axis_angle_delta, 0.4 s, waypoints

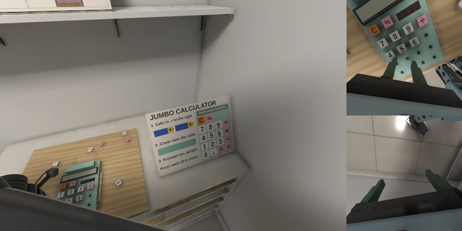R 41 -338 445, 1 0 -100, 62 79 1, 110. L 178 446 857, 11 -3 -99, -20 -98 1, 38. Base. Head 12 41. Camera 112 18 1439, 74 16 -66, 21 -98 0

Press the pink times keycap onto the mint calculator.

right position: -0.1 0.0 0.0; rotation: 0.12 0.98 0.12 0.2
left position: -5.9 3.8 -0.1; rotation: 0.08 0.12 -0.99 35.1
base: 0.0 0.0 0.0
